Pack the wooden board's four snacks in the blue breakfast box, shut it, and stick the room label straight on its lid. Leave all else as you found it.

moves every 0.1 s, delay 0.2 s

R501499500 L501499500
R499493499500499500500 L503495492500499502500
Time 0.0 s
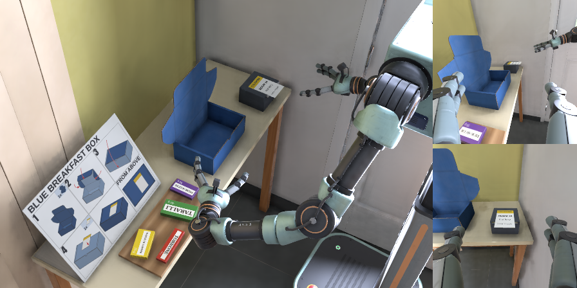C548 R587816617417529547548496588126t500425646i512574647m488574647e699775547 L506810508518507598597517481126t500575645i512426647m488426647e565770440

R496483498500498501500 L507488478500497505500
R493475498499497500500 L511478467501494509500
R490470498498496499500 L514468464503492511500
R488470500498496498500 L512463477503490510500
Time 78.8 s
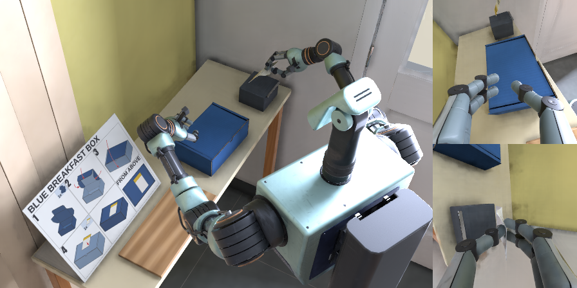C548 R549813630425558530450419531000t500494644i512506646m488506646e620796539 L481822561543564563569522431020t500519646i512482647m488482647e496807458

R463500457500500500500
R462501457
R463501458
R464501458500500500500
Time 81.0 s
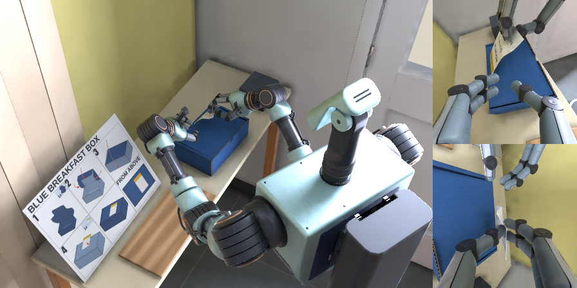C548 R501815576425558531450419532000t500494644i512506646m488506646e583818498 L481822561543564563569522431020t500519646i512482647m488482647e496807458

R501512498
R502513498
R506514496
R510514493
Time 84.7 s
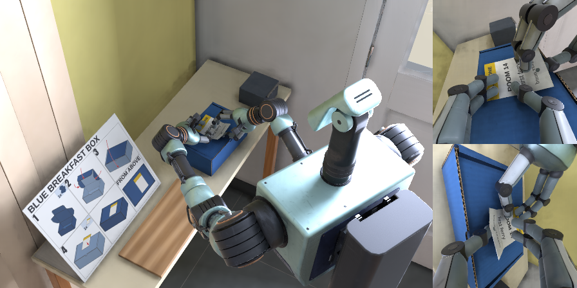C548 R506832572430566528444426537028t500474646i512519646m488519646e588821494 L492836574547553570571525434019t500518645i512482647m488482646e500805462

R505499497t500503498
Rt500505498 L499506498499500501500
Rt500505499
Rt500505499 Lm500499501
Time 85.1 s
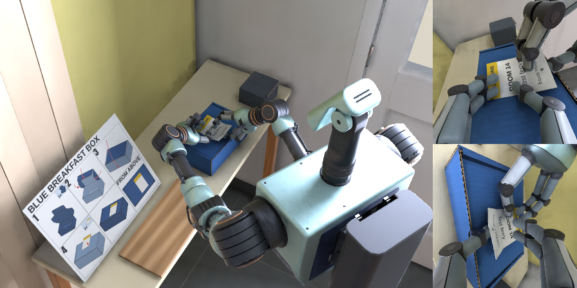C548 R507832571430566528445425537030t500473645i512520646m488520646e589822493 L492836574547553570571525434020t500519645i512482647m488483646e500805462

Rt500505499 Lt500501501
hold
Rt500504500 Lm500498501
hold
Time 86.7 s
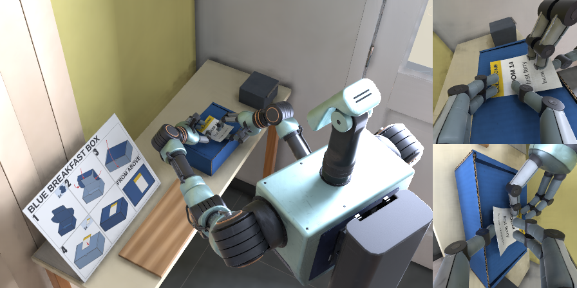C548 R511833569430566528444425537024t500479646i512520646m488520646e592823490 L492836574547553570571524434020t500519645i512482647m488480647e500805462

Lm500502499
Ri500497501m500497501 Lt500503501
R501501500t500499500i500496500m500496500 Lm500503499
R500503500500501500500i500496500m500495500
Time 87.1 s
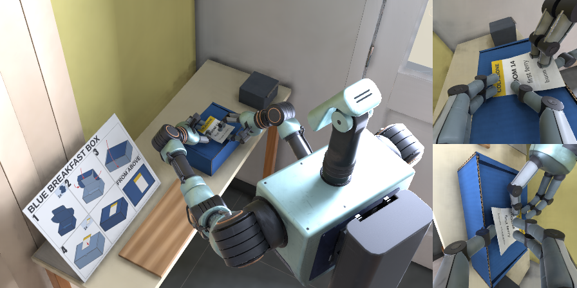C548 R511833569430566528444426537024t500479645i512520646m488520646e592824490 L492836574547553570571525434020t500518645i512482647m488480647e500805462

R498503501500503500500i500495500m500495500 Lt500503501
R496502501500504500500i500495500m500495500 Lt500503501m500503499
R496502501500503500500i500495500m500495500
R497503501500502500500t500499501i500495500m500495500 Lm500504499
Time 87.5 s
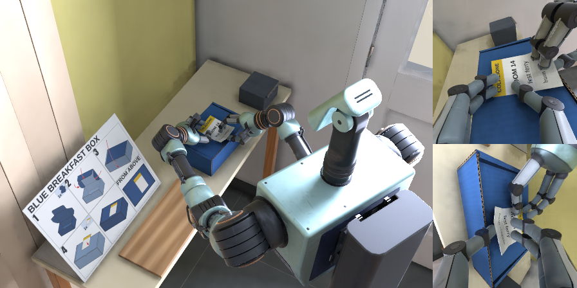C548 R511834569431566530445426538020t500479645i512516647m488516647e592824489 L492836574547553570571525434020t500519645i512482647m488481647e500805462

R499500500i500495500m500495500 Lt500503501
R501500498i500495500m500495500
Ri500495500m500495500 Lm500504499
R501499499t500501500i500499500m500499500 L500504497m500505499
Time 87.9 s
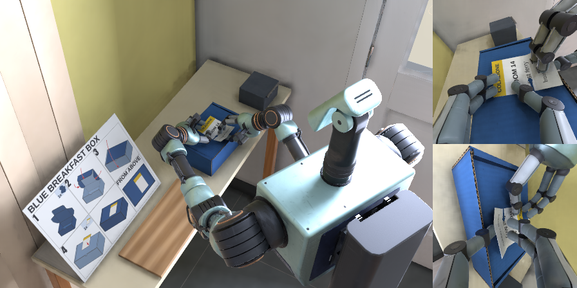C548 R510834569432566532446425540013t500480645i512510647m488510647e590823488 L492836574547553570571525434020t500519645i512482647m488481647e500805462

Rt500505499i500497499m500497499 L499495495t500503501
Rt500509497i500495497m500495497 L496484492
Rt500511496i500492496m500492496 L491478487t500501500m500501500
L487479480t500498500m500498501
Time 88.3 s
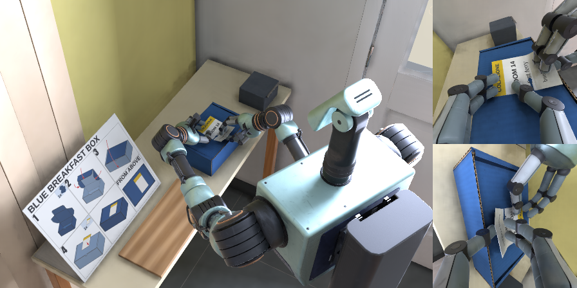C548 R511834569432566532446426540008t500481645i512507647m488506647e591824488 L491836574547554570571525434021t500520646i512482647m488483646e500806462

Rt500496502i500504502m500503502 L485482477500501500500t500498499m500497501
Rt500499501i500502501m500500501 L485483479
Rt500503499i500498500m500497499 L491491487
Rt500507497i500495498m500494497
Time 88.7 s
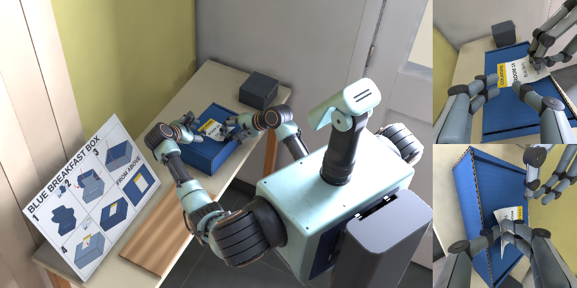C548 R510834569432566532446425540000t500487643i512503644m488503645e591824488 L486827567547554570570525433020t500520646i512482647m488483647e498809458

L500499499
Rt500505499
hold
hold
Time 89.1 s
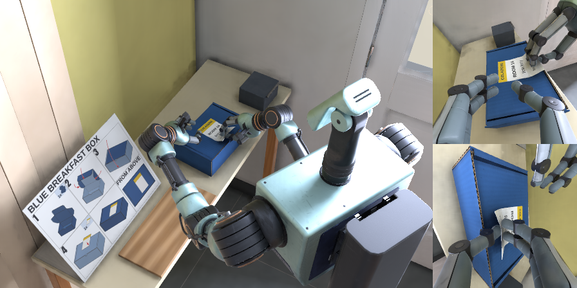C548 R510834569432566532446425540000t500488643i512502645m488503645e590824488 L484825564547554569570525433020t500519645i512482647m488482647e497809456

R501495499501499501500t500505498i500496498m500495498
R500489500502499502500t500506498i500495498m500494498
R499485501503498503500
R497482503503497504500
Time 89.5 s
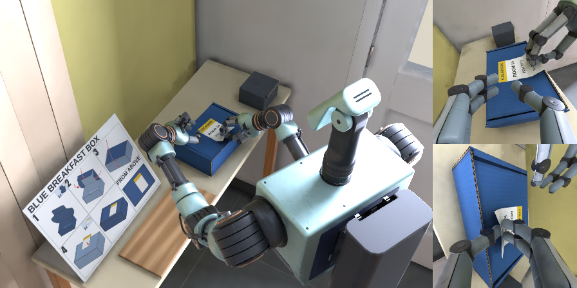C548 R510834569431565532446425539000t500488644i512502645m488503645e591824488 L484825564547554569570525433020t500519645i512482647m488482647e496809456

R494480506503497505500t500506497i500494498m500494497
R490478508503497504500
R486477509501498502500t500507497
R484478509500498501500m500495498
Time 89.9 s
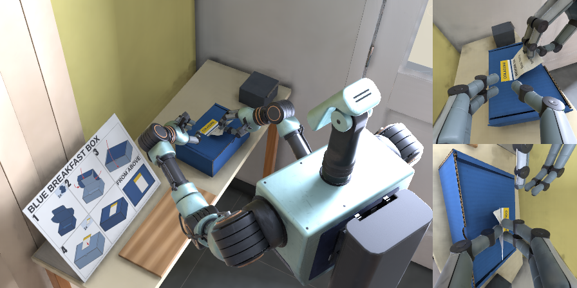C548 R509826571427560532450421534000t500489644i512502645m488502645e591823491 L484825564547554569570525433020t500519645i512482647m488482647e496809456

R486482507i500494497
R490487504
R493491503
R496494502
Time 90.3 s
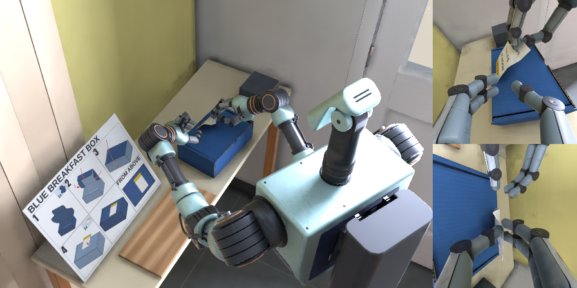C548 R502818575425558530450419531000t500489644i512502645m488501645e585819497 L484825564547554569570525433020t500519645i512482647m488482647e496809456

R498497500
hold
hold
hold
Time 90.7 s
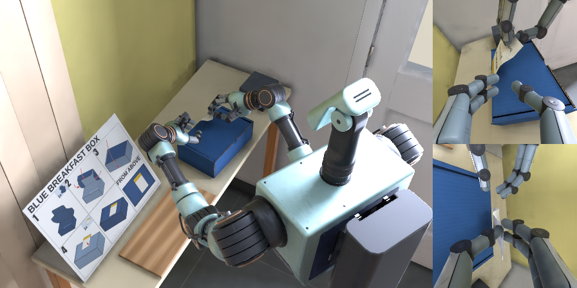C548 R500815576425558530450419531000t500489644i512502645m488501645e583818499 L484825564547554569570525433020t500519645i512482647m488482647e497809456

R505501496500501500500
R509502494
R510502493500502500500
R509504494
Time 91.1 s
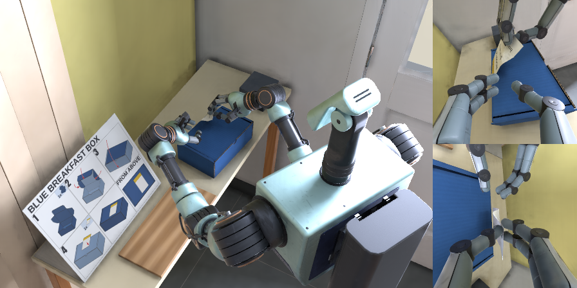C548 R500816576425558531450419532000t500489644i512502645m488501645e583818498 L484825564547554569570525433020t500519645i512482647m488482647e497809456

R505507496
R502511498
R505514496
R510515493
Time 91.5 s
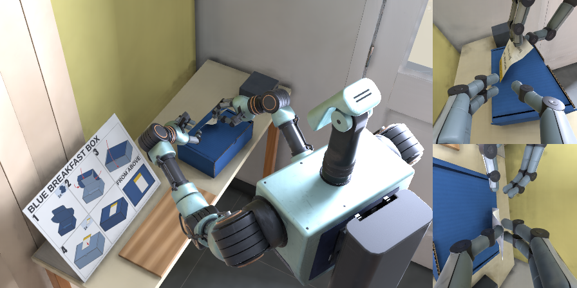C548 R504818574425558532451419533000t500489644i512502645m488501645e585820495 L484825564547554569570525433020t500519645i512482647m488482647e496809456

R512515492500500499500
R510515493499500498500
R507514494498500497500
R506514495497500496500
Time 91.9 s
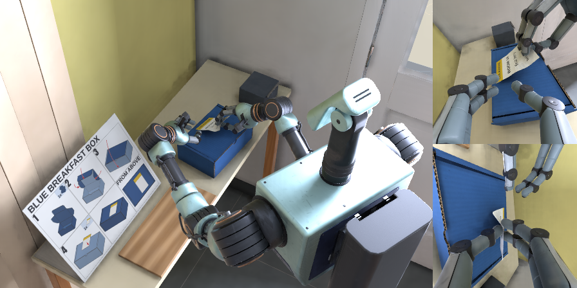C548 R507825572426559532450420533000t500489644i512502645m488501645e590823491 L484825564547554569570525433020t500519645i512482647m488482647e496809456

R504512497498500496500 L504500499500503500500
R502511498498500497500 L508501499500505500500
R501508499498500498500 L510501498500506500500
R501506499499500498500 L510501498500506500500
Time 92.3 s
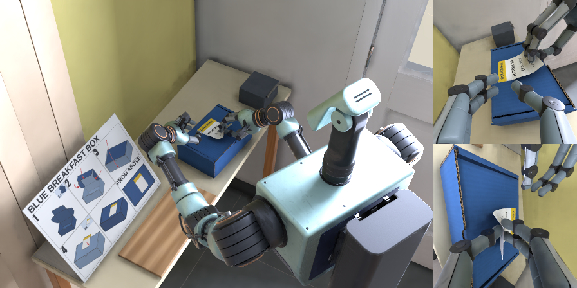C548 R509831570429564530446423535000t500489644i512502645m488501645e591823490 L484826564549554568569524432020t500519645i512482647m488482647e496809457

Rt500506498i500492497 L506501498
hold
hold
hold
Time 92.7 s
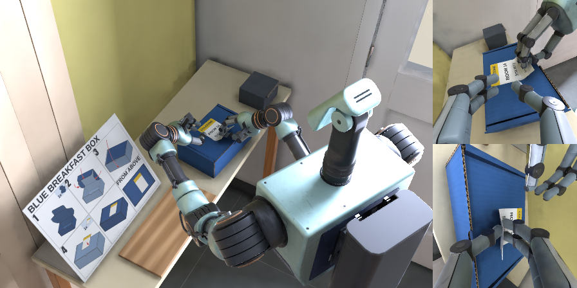C548 R510834570431566529444425537000t500489644i512502646m488501645e591823490 L488826563553554565564524427020t500519645i512482647m488482647e496808458

R500497501500498501500i500492496m500496499
R501493502501496502500 L501499500
R501493503501495502500 L501499500
R502495503501495501500
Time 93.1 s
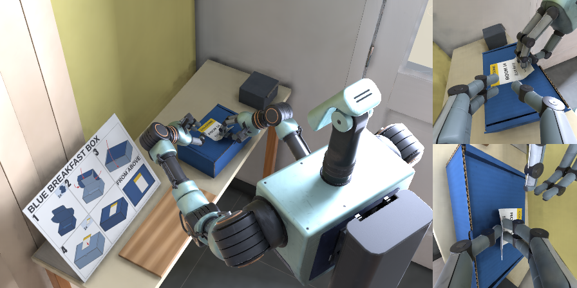C548 R510834570430566528444425536000t500489644i512502646m488501645e591823491 L488826563553554565564524427020t500519645i512482647m488482647e496808458

R501501501500497499500
R501506500499499498500t500508497i500492496m500496498
R501506499t500506498i500493496m500497499
hold
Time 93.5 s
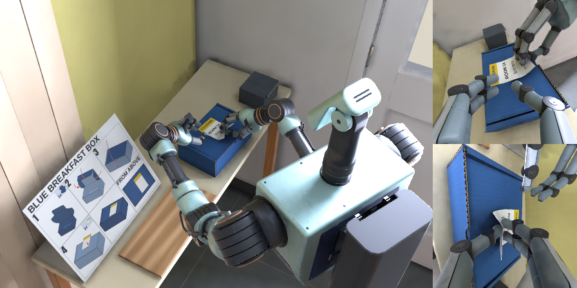C548 R510832571428565524443424532000t500489644i512502646m488501646e593823495 L488826563553554565564524427020t500519645i512482647m488482647e497808458

Rt500507497i500490495m500495498
hold
L500501499
L499512498
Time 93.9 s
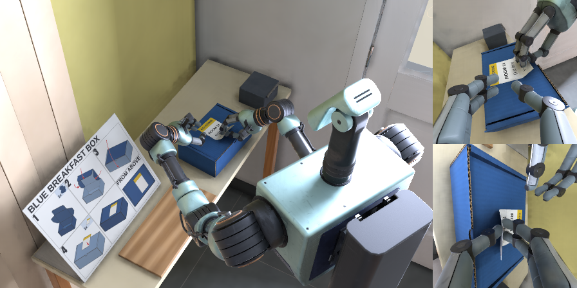C548 R510834571428566524442425533000t500489644i512503646m488501646e593823495 L488826563553554565564524427020t500519645i512482647m488482647e497808458

L499523497500499500500
L499525497
L499520497
R500497500 L499510498
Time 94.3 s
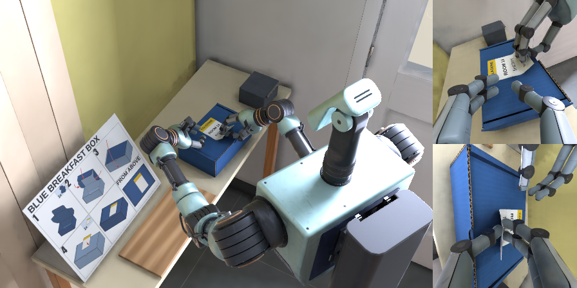C548 R510834571428566524442425533000t500489644i512502646m488501646e593823495 L488831563553554565564524427020t500519645i512482647m488482647e497809457

R500494500501500501500
R499492501501499502500
R500492502501499502500
R500492503501499502500
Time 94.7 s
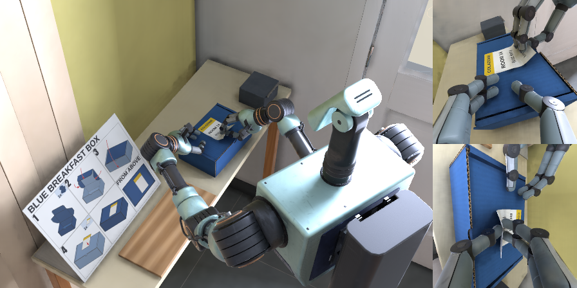C548 R510833571428565524442425532000t500489644i512502646m488501646e593823495 L487836562553554566564525428020t500519645i512482647m488482646e497810456

R499493503501499502500
R500495503501499501500 Lm500499500
R500496502501499501500
R500497501
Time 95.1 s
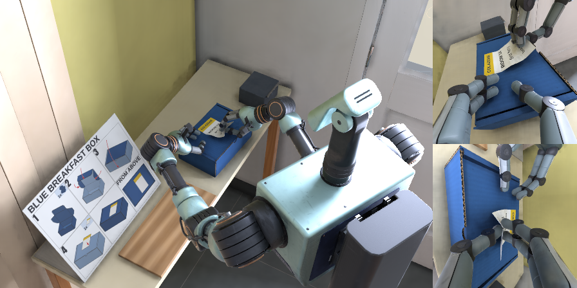C548 R510830571426563523444423531000t500489644i512502646m488501646e594823496 L487836562553554566564525428020t500519645i512482647m488482647e497810456

R500498500t500504499i500494497m500498499
hold
hold
R501502499m500497498 L501500500499499500500m500500501
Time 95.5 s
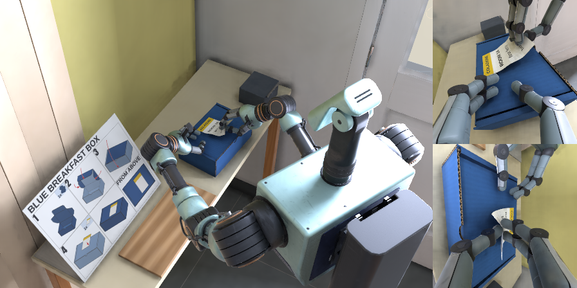C548 R510829572425562523445422529000t500489644i512501645m488501646e594822497 L487836563553554566564525428020t500519645i512482647m488482646e496810456

R502505498499500499500 L502496501499498500500
R502507498499500497500 L503489504
R502508498499500497500 L506482507
R502506498499500498500 L510484512
